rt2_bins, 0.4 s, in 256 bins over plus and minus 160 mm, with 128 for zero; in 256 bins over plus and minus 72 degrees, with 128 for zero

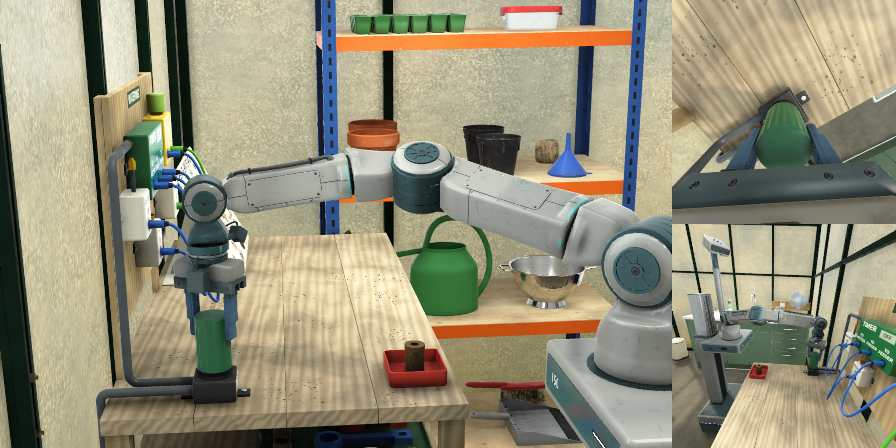R 700 -241 119, -1 0 -100, -89 46 1, 57. Base. Camera 577 1207 650, -6 -97 -24, -100 6 -2

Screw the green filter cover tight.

0 128 128 128 128 127 46 145 128 128 128
